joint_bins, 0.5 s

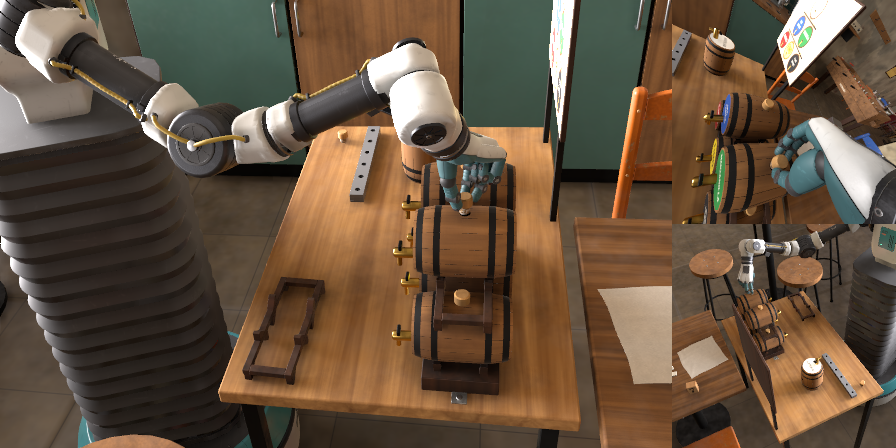R joints 51 36 60 53 -89 -48, 581 -468 289, 2 0 -100, 82 57 1, 16, tips 15 30 124, 24 61 125, 6 61 125, -10 43 56, -22 42 51. Torso joints 428. Base. Camera 278 -1294 918, 10 79 -60, 97 -20 -10

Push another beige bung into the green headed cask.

128 127 125 128 130 126 3 128 128 128 128 128 128 128 128 128 128 128 128 128 128 128 128 128 128 128
